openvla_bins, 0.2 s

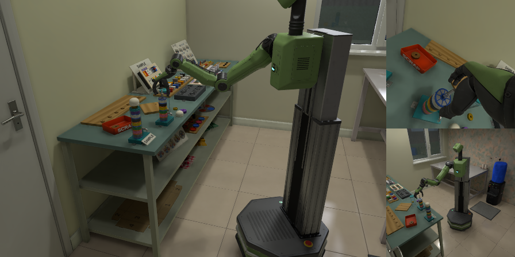R -183 -207 1778, 2 91 42, -87 -18 45, 67, tips 15 6 125, 24 87 126, 6 87 125, -10 40 63. Base. Camera 741, -2 -91 -42

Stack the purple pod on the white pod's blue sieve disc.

133 106 122 128 134 131 178 128 128 128 128 128 128 128 128 128 128 128 128 128 128 128
